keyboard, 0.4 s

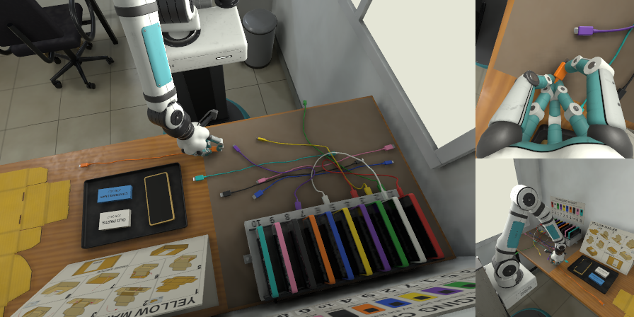R -121 758 349, 28 96 3, -22 9 -97, 0, tips 0 -13 146, 39 -14 146, 5 -1 148, -4 6 150, -2 -5 149. Base. Camera 1599, -2 92 39, 100 2 0

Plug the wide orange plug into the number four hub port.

> f3 w1 z4 thumb 0 0 1 index 1 0 0 middle 1 1 1 ring -1 0 2 little -1 0 1
